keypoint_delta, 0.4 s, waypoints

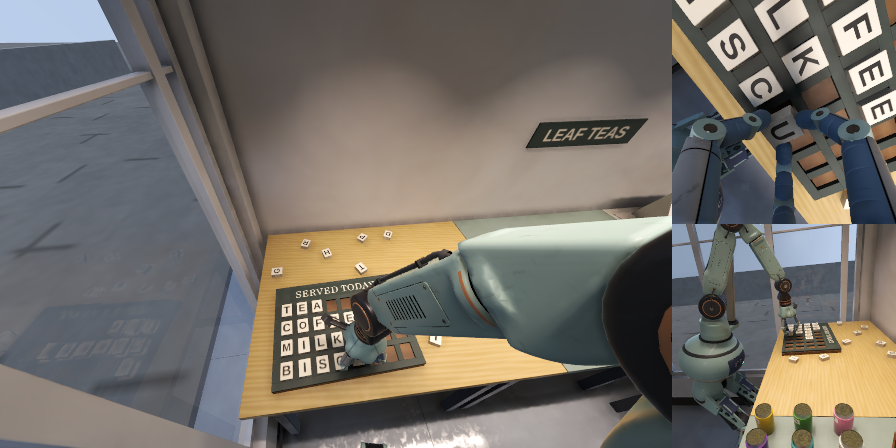R 55 610 203, -7 100 4, 78 3 62, 30, tips 0 -23 146, 19 11 146, -21 12 146. Base. Camera 671, 0 66 75, 100 0 0

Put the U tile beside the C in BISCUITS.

R500515503512500506489500487t500508497i492495496m509493496 B500500500
